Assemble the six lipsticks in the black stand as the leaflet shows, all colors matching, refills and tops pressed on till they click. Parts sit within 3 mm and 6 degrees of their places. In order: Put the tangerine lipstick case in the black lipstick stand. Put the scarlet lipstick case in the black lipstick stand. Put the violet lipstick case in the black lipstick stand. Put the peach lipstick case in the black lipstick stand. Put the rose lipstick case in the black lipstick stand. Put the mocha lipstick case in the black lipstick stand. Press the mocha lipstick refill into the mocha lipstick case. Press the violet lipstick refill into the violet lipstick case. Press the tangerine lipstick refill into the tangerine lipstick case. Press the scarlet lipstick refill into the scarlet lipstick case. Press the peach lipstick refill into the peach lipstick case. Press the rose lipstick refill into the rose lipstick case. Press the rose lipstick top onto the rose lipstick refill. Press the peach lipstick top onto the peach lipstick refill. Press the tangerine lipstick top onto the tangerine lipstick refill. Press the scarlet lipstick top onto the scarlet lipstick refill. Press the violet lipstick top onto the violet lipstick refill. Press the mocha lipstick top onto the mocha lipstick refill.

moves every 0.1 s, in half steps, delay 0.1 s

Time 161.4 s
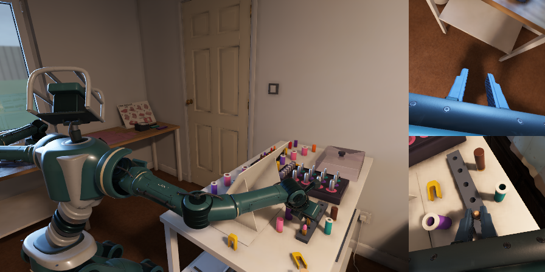C517 R590633429551577537559500419014e489593392 L243613564455586522544500590032e249577480

R485392520509498498500e503500503
R482388525511498494500
R476388527512500493500
R470394530515498493500
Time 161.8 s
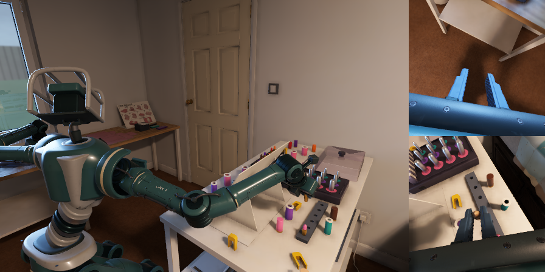C517 R587610433553573543560504420014e489593392 L243613564455586522544500590032e249578480

R461396532515498490500
R454400532515500490500
R446402531514502489500
R442406530511502488500e496512498
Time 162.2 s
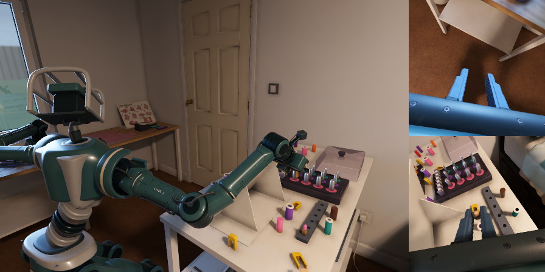C517 R578588440558564550560508421014e488593390 L243613564455586522544500590032e249578480

R436410532506502488500e501508504
R432416537502504490500
R430430547498504491500
R429444558495504494500
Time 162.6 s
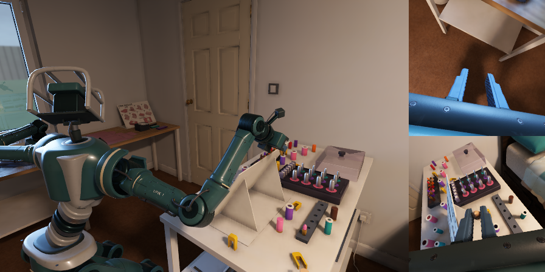C517 R564569447565557551558506419014e488594391 L244613564455586522544500590032e249577480

R431466574492504496500
R434490587490504500500
R444520592489502506500
R452542590488502510500
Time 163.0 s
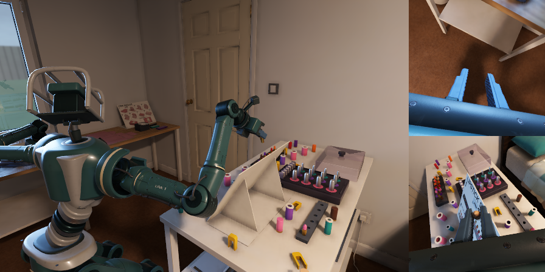C517 R550564463568558545556500417014e490588393 L243614564455586522544500590032e249577480

R460562584487500513500
R465578577489500514500
R471592562491500515500
R478602549493500516500
